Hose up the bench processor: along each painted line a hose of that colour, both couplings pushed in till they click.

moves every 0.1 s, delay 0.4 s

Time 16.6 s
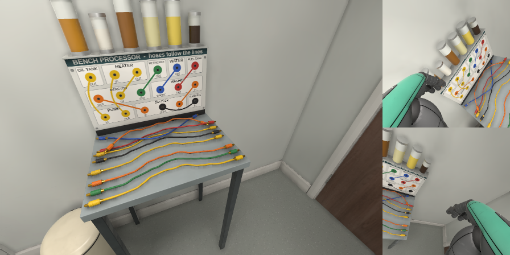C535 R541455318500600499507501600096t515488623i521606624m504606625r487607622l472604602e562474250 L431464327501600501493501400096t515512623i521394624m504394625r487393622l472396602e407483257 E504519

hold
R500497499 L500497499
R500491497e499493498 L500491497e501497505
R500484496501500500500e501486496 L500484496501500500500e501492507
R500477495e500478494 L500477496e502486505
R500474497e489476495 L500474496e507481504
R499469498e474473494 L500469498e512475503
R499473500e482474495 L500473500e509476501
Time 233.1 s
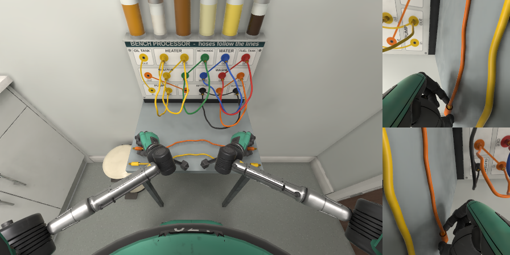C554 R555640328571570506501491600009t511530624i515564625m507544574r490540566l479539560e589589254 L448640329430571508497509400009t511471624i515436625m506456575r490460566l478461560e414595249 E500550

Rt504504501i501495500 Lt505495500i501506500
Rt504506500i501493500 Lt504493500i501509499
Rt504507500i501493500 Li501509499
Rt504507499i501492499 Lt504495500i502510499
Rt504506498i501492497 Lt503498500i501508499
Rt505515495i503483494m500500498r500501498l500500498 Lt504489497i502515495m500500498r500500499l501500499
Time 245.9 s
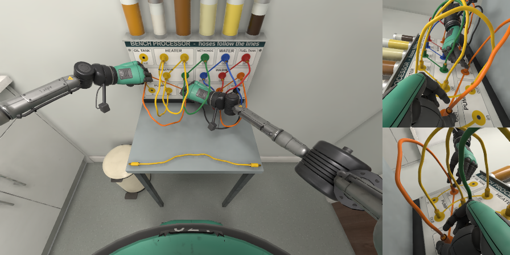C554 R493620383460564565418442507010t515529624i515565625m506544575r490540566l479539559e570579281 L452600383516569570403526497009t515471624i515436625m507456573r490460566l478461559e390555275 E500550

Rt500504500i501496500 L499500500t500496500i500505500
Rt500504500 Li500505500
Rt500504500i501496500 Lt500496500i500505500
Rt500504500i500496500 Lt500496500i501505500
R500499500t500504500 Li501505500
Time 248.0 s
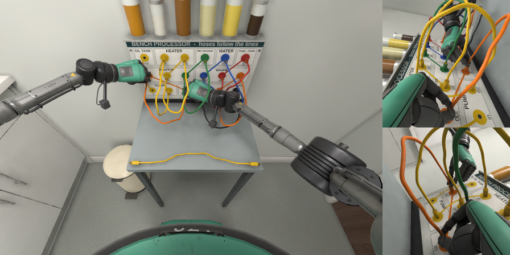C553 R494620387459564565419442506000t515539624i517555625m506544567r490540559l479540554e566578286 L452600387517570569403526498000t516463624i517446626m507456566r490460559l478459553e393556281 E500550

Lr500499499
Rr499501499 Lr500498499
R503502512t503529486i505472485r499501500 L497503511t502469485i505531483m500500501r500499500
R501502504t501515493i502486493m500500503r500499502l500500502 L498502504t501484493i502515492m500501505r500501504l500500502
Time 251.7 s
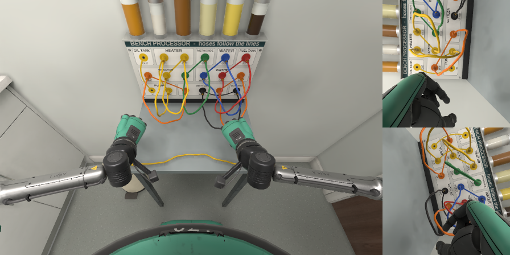C554 R538614324542578548452474584010t515529624i515564625m507544575r490540566l479539560e611566258 L445613327439564546458522412010t515471624i515435626m506456574r490460566l479461560e384567256 E500550

R516511488495518494500 L504517483495486499500
R516515487495518494500 L503519485496486499500
R517520487496518494500 L502521487496487499500
R518527486496518494500 L502522490496487499500
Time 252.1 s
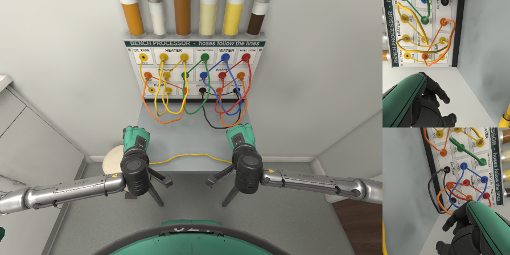C554 R544617319556576533470481594010t515529624i515564625m507544575r490540566l479539560e606571260 L446619319432567531474517405010t515471624i515435626m506456574r490460566l479461560e392576257 E500550

R519533486497517495500 L501523493496488498500e515511501
R515529488497513496500 L500519495497491499500
R508515494
R502504498
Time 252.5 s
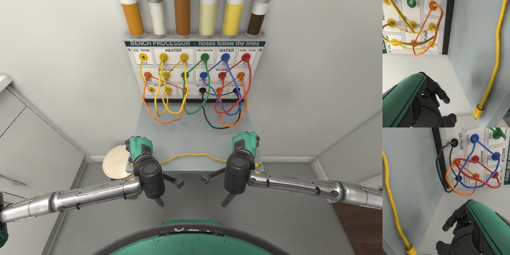C554 R551624313567573513493489599010t515529624i515564625m507544575r490540566l479539560e601577260 L447627313429569514492511401010t515471624i515435626m506456574r490460566l479461560e399583256 E500550

R500499500500500500500
L500500500
R500501500 L500501500
R500507500500501500500 L500507500500500499500
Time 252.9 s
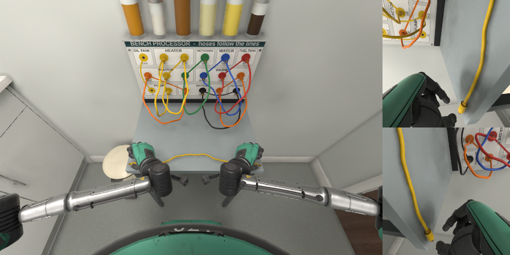C554 R555632310571570503504491600010t515529624i515564625m507544575r490540566l479539560e598580258 L447632312429570506500509400010t515471624i515435626m506456574r490460566l479461560e402585257 E500550

R500513500 L500512500499499499500
R500515500 L500514500
R500513500e497502502 L500513500
R500510500 L500510500
R500508500 L500508500
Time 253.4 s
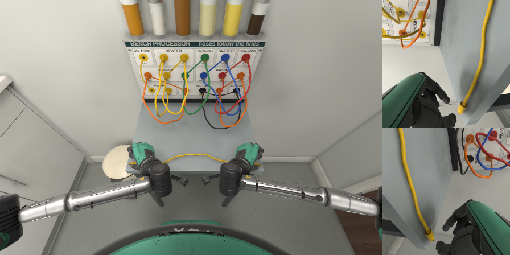C554 R555634310571570502505492600010t515529624i515564625m507544575r490540566l479539560e598581258 L447634312430571506500509400010t515471624i515435626m506456574r490460566l479461560e402586256 E500550

R500507500 L500507500
R500506500 L500507500
L499506500
R500503500500500500500t502500500 Lt505501501
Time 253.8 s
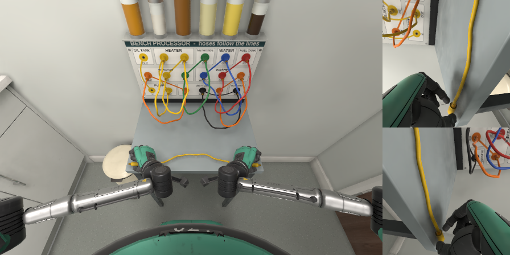C554 R555639310571570502505491599010t515529624i515564625m507544575r490540566l479539560e597581258 L447639312430571505501508400010t515471624i515435626m506456574r490460566l479461560e403587256 E500550

Lt506501501
Lt507501501i500501499
Rt503499501 Lt508501501
Rt502504501i501495500 Lt505495501i501507500
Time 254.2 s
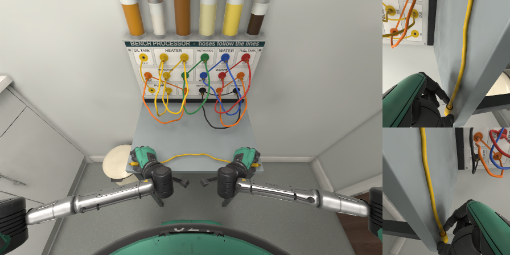C554 R555640310571570502506491599010t513530624i515565625m507544575r490540566l479539560e596582259 L448640313429571505501508400009t511470624i515435626m506456574r490460566l479461560e404587256 E500550

Lt505495500i501505500
Rt502506500i501494500 Lt505494500i501506500
Rt502502499i501492499 Lt504492499i501509499
Ri501491499
Ri501490499 L498505499i501509499
Ri502490499 Li502509497m500500499
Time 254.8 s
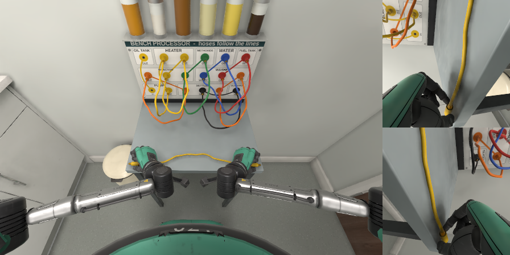C554 R555640310571570502506491599009t513530625i515564626m507544575r490540566l479539560e596582259 L448640313429571505501508400007t511468625i515436626m506456575r490460566l479461560e404587256 E500550

Rt502502500i502489499 Lt504487496i503518494m500500497r500500497l500499498
Rt502508498i502488496m500500499 Lt505479492i505526489l501500497
Rt503517495i504480492m500500497r500500497l500500498 Lt505477490i505528487m500500497r500500497l501500497
Rt504525491i505473487l501500497 Lt505478491i505529488m500500497r500500497l501499497
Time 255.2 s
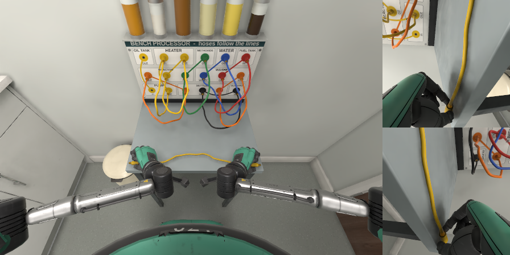C554 R555640311571570503506490599009t513529625i515561627m507544575r490540566l479539560e596582259 L448640313430571506501509400001t512464624i515439627m506456574r490460566l479461560e404587256 E500550

Rt504527490i505475488m500500497r500500497 Lm500500497l501500498
Rm500500497r500500497l501501497 Lm500500497r500500497l500500498
Rm500500497r500500497 Lm500500497r500500497l500500498
Rm500500497r500500497l500500498
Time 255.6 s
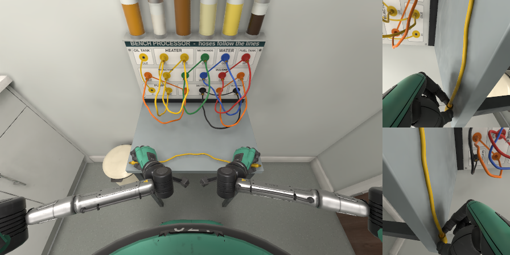C554 R555640310571570503506490599005t514529625i516555625m507544573r490540565l479539559e596582259 L448640313429571506501510400000t512462623i515439626m506456571r490460563l479461557e404587256 E500550

Rm500500497r500500497l500500498 Lm500500497r499499497l500499498
hold
R500503500t503524491i504479490m500500497r500501497l500501498 L499505498t505480492i505528488m500500497l500499498
R500499500t503523492i503481491m500500497l500501498 L499501498t504481493i504526489m500500497r500499499
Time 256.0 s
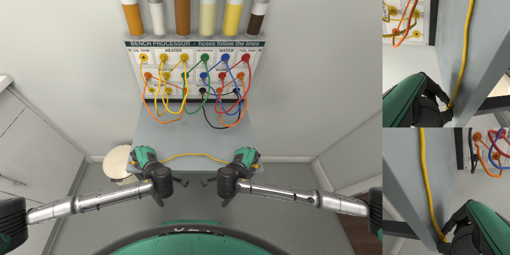C554 R555640310571570503506490599003t514530624i516553625m507544569r490540561l479540555e596582259 L448640313429571506501510400000t513462624i516440627m506456567r491460559l479460554e404587256 E500550

R500493501t503522493i503482492m500500497 L499494498t504482494i504525490m500499498l500499499
R499480501t503520493m500501498r500501499l500501499 L500480499t504483493i504524490r500499499
R498467502500499500500t504518494i500483492m500501498l500501499 L501465502500501499500t504485495i501519493r500499499
R498457508501496501500t505511497i497488495r499501499 L502456508501505498500t505491497i495511495m500500499r500499499e488486509
R498456516502491502500t507506499i497493497r499501499 L501455515501509497500t509494499i493509496r500499499e483481510
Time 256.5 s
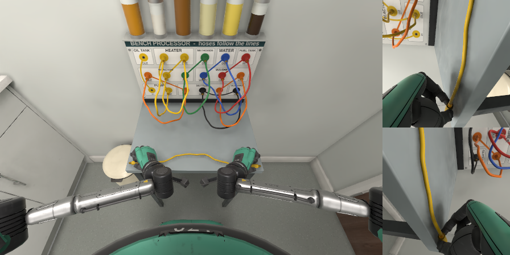C554 R555639310571570502505491599002t514532624i520554625m507544564r490541557l478541552e597582258 L447639312430571505501508400000t512463624i518441627m506455563r490458557l478459551e403587256 E500550

R496458522502486502500r499502499 L500458520502513495500t510491498i499510496e478477506
R494463522503482503500t503508498 L498463521502516494500t507487496i502512496e473474500
R491470520503481503500t500509498m500500501r500501500 L496469519503518494500t502484495i502513496
R488476516504480503500t499510497 L495475516503519494500t500483494i503514495
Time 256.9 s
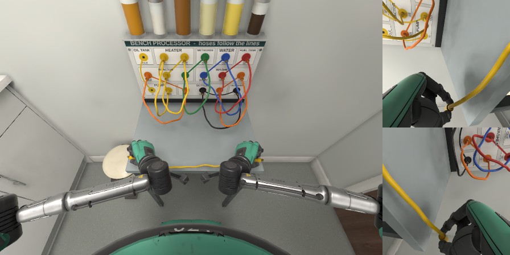C554 R555626312570571506502490600003t513531624i517554625m507545563r490542556l478542551e601577260 L448626314431572509497509400001t510464624i517442626m506455563r490458556l478458551e399582258 E500550

R484478515504480503500t500511497i501490497 L495480514503519493500t500482493i503517494
R480478515504480504500t501513496i502488496 L495483514503518493500t500481493i503519493
R473477515503481504500t501514496i502486495m500500499e505487506 L495486514503518494500
R465476515503481504500t501516495i503484493 L494489515503518494500
